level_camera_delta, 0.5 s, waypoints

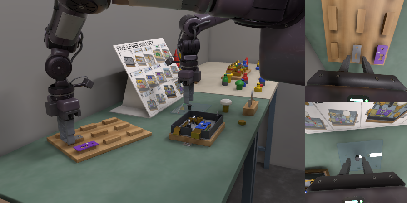R 135 311 1092, 0 100 0, 46 0 89, 34. L -253 324 763, 0 100 0, 66 0 -75, 35. Base. Camera 1208, -1 28 96, 100 2 0

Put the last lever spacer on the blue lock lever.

R500500500 L500500500500500500465 B500500500
